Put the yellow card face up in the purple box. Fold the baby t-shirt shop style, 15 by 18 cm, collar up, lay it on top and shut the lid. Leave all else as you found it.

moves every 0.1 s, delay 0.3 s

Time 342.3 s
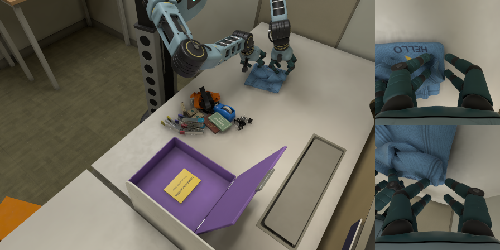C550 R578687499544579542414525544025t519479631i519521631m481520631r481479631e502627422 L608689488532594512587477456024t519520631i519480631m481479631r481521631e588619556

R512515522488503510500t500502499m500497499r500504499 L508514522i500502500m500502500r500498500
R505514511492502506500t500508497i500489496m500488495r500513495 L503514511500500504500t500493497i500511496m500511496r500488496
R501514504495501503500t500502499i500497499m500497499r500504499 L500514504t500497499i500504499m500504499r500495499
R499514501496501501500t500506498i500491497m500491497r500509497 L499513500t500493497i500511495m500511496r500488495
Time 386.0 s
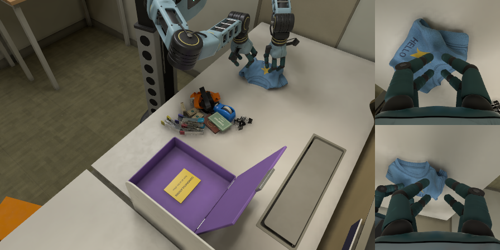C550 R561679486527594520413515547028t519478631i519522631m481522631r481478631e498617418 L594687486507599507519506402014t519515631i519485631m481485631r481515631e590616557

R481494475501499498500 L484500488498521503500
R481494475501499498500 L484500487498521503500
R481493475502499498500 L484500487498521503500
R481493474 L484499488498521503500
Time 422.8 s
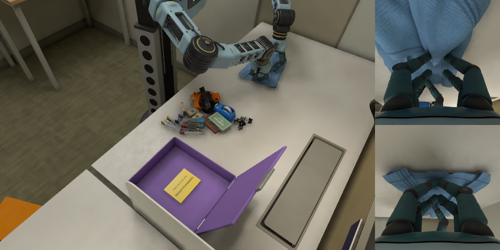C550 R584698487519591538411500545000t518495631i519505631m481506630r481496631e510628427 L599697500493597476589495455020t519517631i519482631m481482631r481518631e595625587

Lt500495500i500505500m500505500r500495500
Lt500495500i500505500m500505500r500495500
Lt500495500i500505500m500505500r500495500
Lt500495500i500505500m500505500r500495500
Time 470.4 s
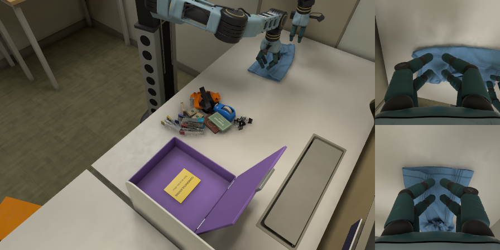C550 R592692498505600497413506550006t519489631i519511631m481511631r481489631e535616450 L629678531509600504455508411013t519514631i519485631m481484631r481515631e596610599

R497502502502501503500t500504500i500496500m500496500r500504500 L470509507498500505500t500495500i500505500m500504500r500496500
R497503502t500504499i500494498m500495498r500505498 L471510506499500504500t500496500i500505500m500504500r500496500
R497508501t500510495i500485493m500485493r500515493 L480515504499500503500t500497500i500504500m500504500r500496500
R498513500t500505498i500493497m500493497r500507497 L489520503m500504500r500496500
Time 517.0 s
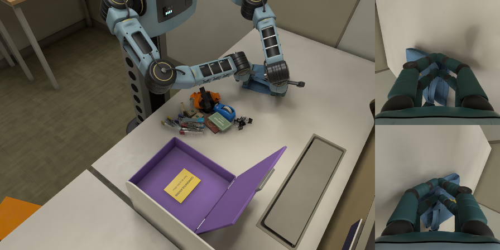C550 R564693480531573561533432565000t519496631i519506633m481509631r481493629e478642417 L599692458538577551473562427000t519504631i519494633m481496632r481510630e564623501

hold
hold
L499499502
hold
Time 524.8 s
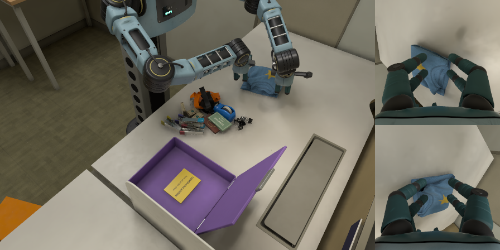C550 R561682476529581551519443580039t519472631i519528631m481528631r481472631e477635412 L599682454529585545481551416039t519528631i519472631m481472631r481528631e567617502

R499490504485482492500 L505491504489481498500
R499490504485482493500 L505491504489480498500
R499490504485482493500 L505490503489481498500
R499490504486482493500 L505490503489481498500
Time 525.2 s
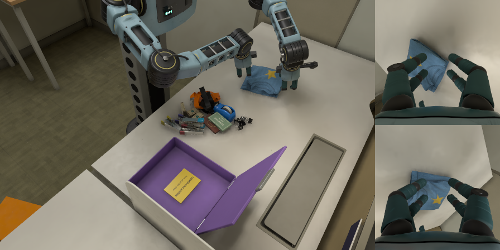C550 R561679477526587543495457590039t519472631i519528631m481528631r481472631e481630413 L601679455521590539502539408039t519528631i519472631m481472631r481528631e571615507

R498491503486482493500t500497500i500503500m500503500r500498500 L505491504489481498500t500503500i500497500m500497500r500503500
R500493504486481495500 L504494505491480499500
R501496505486480498500m500502500r500498500 L503497506492479500500
R503498507486480500500 L502499507493478502500
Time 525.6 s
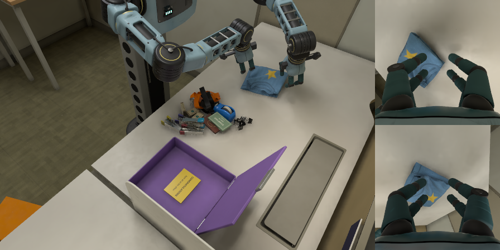C550 R561676478525591533473474593040t519472631i519528631m481528631r481472631e485625414 L603676456515594531524527407039t519528631i519472631m481472631r481528631e576613512

R504499507486480501500 L501499508493478502500
R504499506486480501500 L501499508493478502500
R503499506486480501500 L501499508493478502500
R503499506486480501500 L501499507493478502500
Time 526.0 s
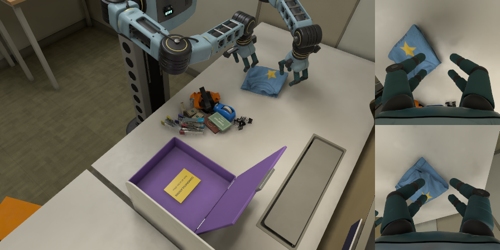C550 R561675479521595523451490586045t519469631i519530631m481530631r481470631e490620417 L604675457508597525547518414045t519530631i519470631m481470631r481530631e579613517

R503499507486480501500 L501499507493478502500
R503499506486480501500 L501499507493478503500
R503499506486480501500 L501499508493478503500
R503499506486480501500 L501499508493478502500
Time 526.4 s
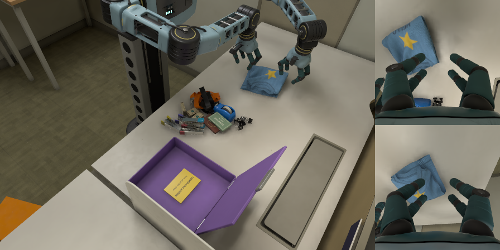C550 R563675481515598511431502573045t519469631i519530631m481530631r481470631e497616423 L605675460500598517568513428045t519530631i519470631m481470631r481530631e582614523

R502499506487481501500 L500499508493479502500
R501499505491487500500 L500499505495485502500
hold
R499499500499498500500
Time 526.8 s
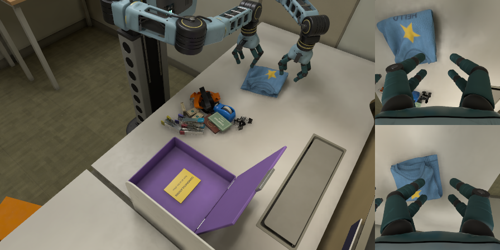C550 R564675483512599498416511553045t519469631i519530631m481530631r481470631e502613431 L606675462494599508584509447045t519530631i519470631m481470631r481530631e584615529

hold
L498499500
hold
B500500495
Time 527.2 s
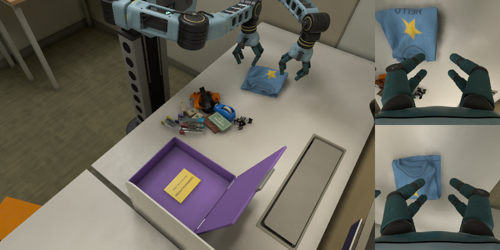C550 R565675484512599494412514545045t519469631i519530631m481530631r481470631e503611434 L606675463492600504589509455045t519530631i519470631m481470631r481530631e585616533

B500500481
B500500464
B500500454
B500500457
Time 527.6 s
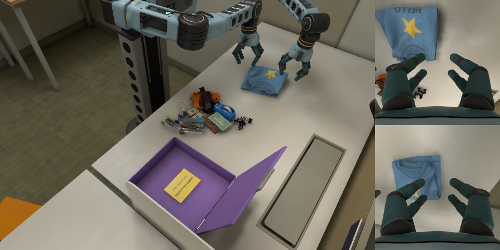C550 R565675483512599494412514546045t519469631i519530631m481530631r481470631e503611434 L605675462492600504588509454045t519530631i519470631m481470631r481530631e585616533

B500500471
hold
hold
hold
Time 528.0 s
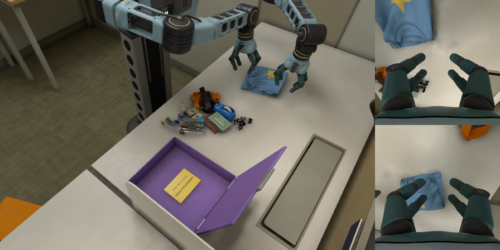C550 R559675470511599492419514556045t519469631i519530631m481530631r481470631e493611430 L597675444492600506582509443045t519530631i519470631m481470631r481530631e586616518

hold
hold
R499500500504506499500t500503500i500497500m500497500r500503500 L500500501502506499500t500497500i500504500m500503500r500497500
R499501500508512499500t500505500i500495500m500495500r500504500 L502501503504513498500t500495500i500505500m500505500r500495500
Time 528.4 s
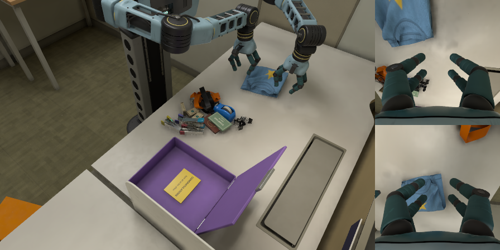C550 R559675471511599492419514557045t519469631i519530631m481530631r481470631e491611430 L597675444492600505582509443045t519530631i519470631m481470631r481530631e586616516

R500502500512517499500t500502500i500499500m500499500r500501500 L503501503506518497500t500498500i500504499m500503500r500497500
R500502499513518499500t500505499i500492499m500492499r500508499 L503501503507520497500t500492498i500513496m500513497r500487497
R499502500513518498500t500501500i500499500m500499500r500501500 L502501503507520497500t500497499i500506498m500505499r500495499
R499502500513518498500t500508498i500488497m500488497r500511497 L503502504507520497500t500490498i500515496m500514496r500486496
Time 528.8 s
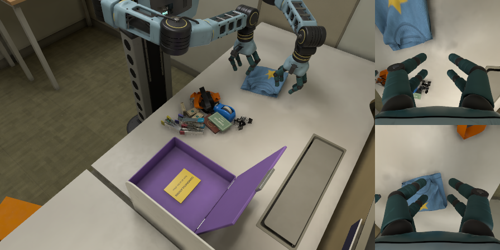C550 R559675471511599497424511564039t519473631i519528631m481527631r481472631e491612429 L597675445494599509576510436038t519527631i519473631m481472631r481528631e586616515

R499502501513518498500t500500501i500501501m500501501r500499501 L503502504507519497500t500503501i500494502m500495501r500505501
R500502500513518499500i500502501r500498501 L503501503507519497500m500494502r500506502
R500502500512518499500 L502501503507519497500
R499502500512518499500 L503501503507520497500t500502501
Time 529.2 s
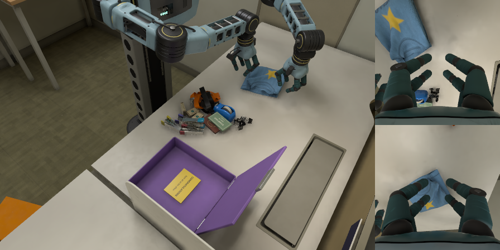C550 R559676471514599509440501580028t519478630i519521630m481521630r481478630e487616426 L599676446501598517560514421020t519520629i519484628m481483629r481517629e584615512

R499502500513518498500 L503502504507520497500
R499503500513518498500t500501500i500499500m500498500r500501500 L502502504507520498500i500501500m500501500r500499500
R499505499514518501500t500505498i500493498m500492498r500507498 L500503503508519499500t500495499i500509498m500508498r500492498
R499507499514517504500t500501500i500499500m500498500r500501500 L497505502510518500500t500499500i500501500m500501500r500499500
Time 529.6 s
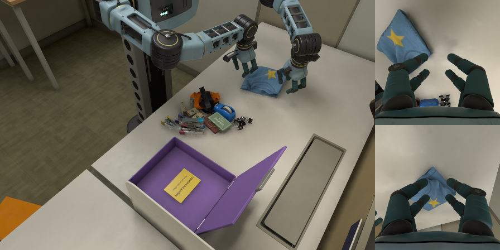C550 R560677471518596520458489590034t519475631i519525631m481525631r481475631e484620422 L600677447509597524540519411035t519526631i519475631m481475631r481525631e583614509

R500509498515517506500t500501500i500499500r500501500 L495506502512517501500t500492498i500511497m500511497r500489497
R500510497516517506500t500499501i500502501 L494507502512517501500t500500501i500498501m500498501r500502501
R499510497516517506500m500502500 L494507502512518501500t500501500
R499510498516517506500r500499500 L493507503512518501500t500503501
